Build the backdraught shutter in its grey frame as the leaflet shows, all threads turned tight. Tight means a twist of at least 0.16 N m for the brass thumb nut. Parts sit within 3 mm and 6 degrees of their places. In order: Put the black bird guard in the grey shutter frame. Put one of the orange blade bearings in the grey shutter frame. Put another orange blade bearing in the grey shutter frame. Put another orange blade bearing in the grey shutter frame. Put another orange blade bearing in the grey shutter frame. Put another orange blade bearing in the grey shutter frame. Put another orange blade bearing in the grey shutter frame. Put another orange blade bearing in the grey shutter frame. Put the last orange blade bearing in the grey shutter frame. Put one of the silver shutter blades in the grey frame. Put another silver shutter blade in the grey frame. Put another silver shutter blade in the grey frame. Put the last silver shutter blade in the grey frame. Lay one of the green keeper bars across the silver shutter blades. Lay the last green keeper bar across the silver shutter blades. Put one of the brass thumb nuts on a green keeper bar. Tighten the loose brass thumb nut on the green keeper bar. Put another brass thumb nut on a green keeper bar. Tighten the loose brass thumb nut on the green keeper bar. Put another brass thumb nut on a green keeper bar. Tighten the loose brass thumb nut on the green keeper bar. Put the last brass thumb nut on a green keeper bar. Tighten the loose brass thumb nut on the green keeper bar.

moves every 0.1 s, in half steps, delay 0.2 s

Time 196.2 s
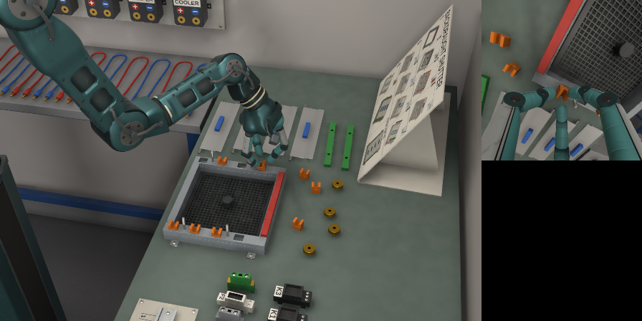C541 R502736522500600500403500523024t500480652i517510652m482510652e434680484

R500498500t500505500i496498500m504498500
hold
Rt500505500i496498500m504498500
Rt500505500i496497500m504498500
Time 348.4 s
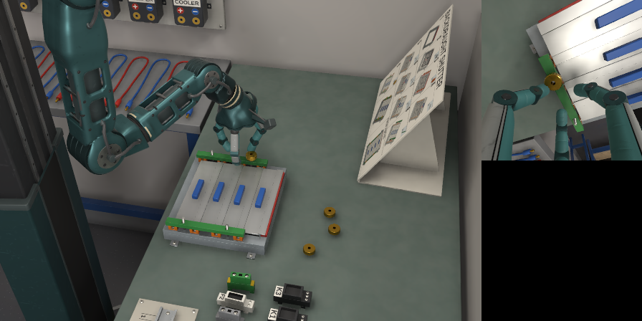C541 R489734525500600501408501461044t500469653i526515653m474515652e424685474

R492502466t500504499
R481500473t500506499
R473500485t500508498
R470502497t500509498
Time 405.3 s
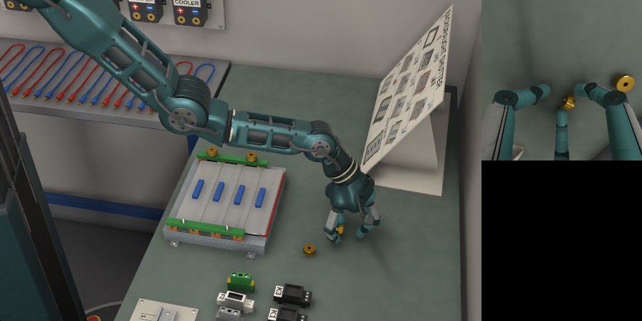C541 R545748474500600500404500528042t500471653i525515652m475515652e466668481

Rt500504500i497498500m503498500
R500500500t500510500i492495500m508496500
Rt500502499i498499499m502499499
Rt500501500i499500500m500500501
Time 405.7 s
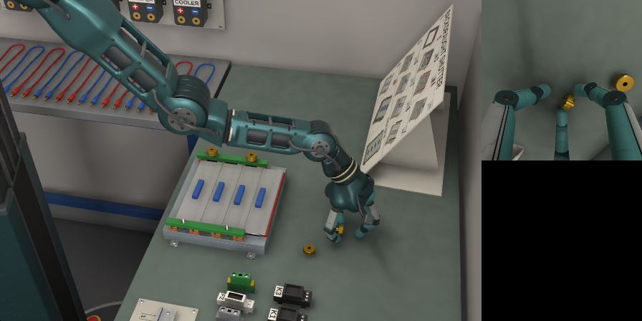C541 R545748474500600500404500528039t500473653i524514652m476514652e466668481

Rt500503500i497498500m503498500
Rt500504501i497498501m503498501
Rt500505500i496498500m505497500
Rt500501499i499499499m502499499
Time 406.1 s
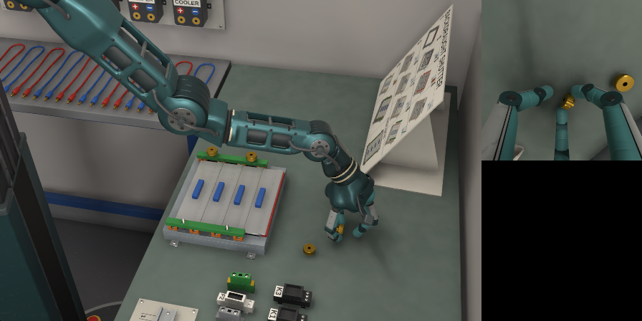C541 R545748474500600500404500528030t500477652i520512652m479512653e466668481

Rt500503498i495497497m506497497
Rt500506497i491495495m510494495
Rt500507497i489493495m511494495
hold
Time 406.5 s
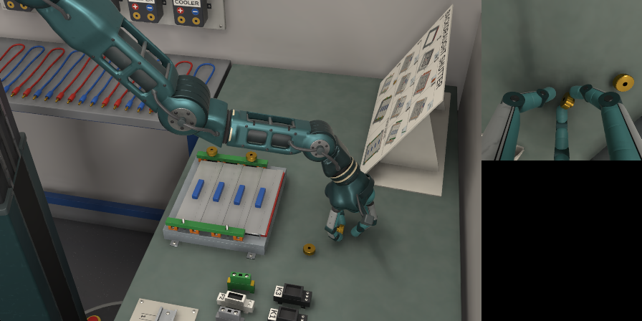C541 R545748474500600500404500528025t500481651i519511652m481511652e466668481

Rm510494495
hold
hold
hold
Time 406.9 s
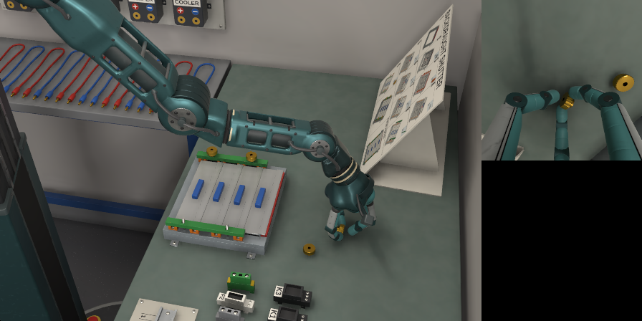C541 R545748474500600500404500528020t500487649i518511652m482511652e466668481

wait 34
R500496500
R500482500
R500466500
R498454499
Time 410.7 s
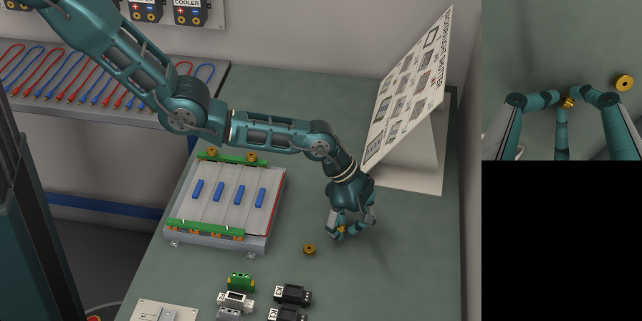C541 R545747474500600500404500528020t500487649i518511652m482511652e466669481

R498448499
R499458502
R502468505498500499500
R509474518493504496500
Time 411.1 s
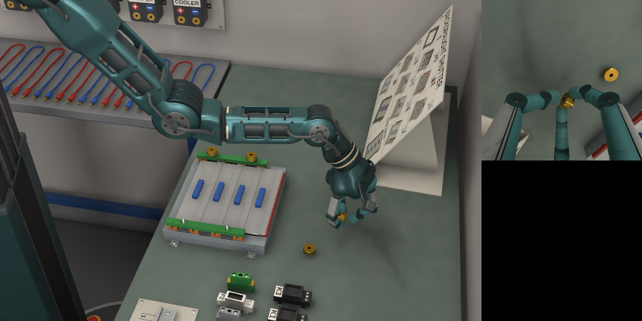C541 R545737474500600500404500528020t500487649i518511652m482511652e463671481

R514474533488510493500
R515472549483516489500
R509470559482518483500
R500476561481518481500
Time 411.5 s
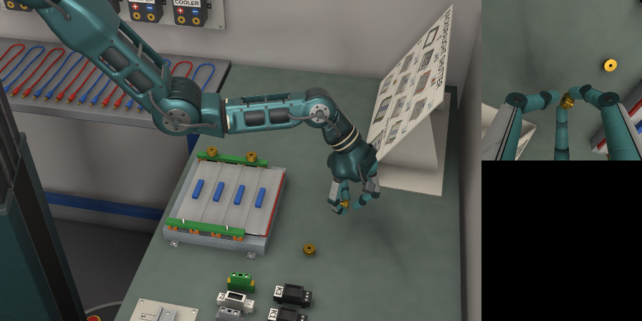C541 R547731479504600494406506533020t500487649i518511652m482511652e462671484

R490482558480518478500
R480490551482516475500
R472496544483512473500
R465500540483510473500
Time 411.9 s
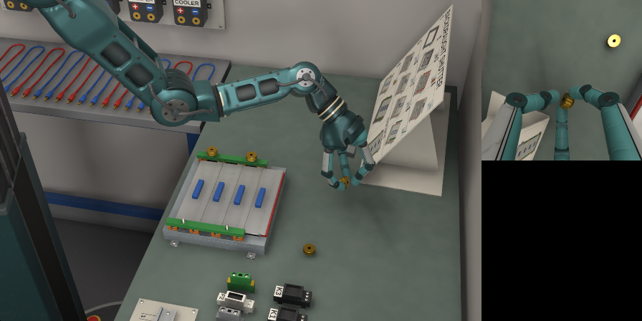C541 R547727491518596478413526543020t500487649i518511652m482511652e459673494

R460502538485508472500
R456502531486504470500
R454502528487500468500
R450502521487496468500
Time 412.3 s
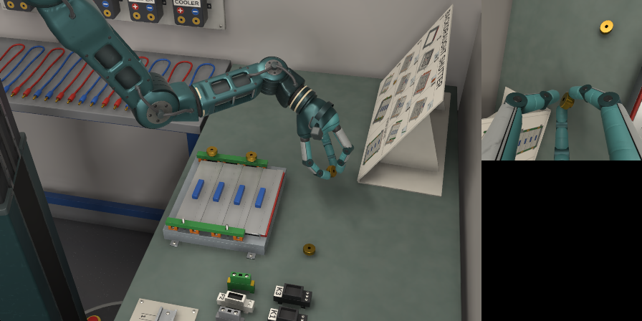C541 R539726500536587466424548544020t500487649i518511652m482511652e448677498

R446502517487494468500
R443502513489490469500
R441502509491486470500
R438502506490484472500
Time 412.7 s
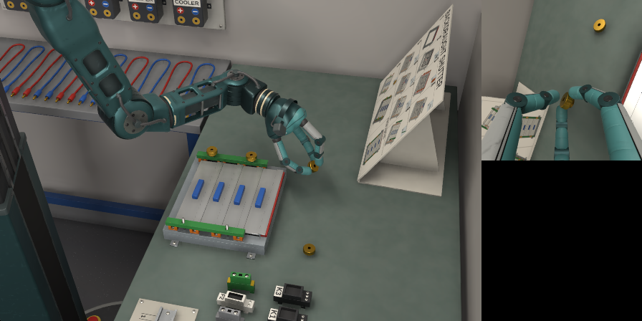C541 R529726504556572460437569536020t500487649i518511652m482511652e434682497

R440502502491482475500
R451502499494484481500
R465502497495490488500
R485502499497496494500
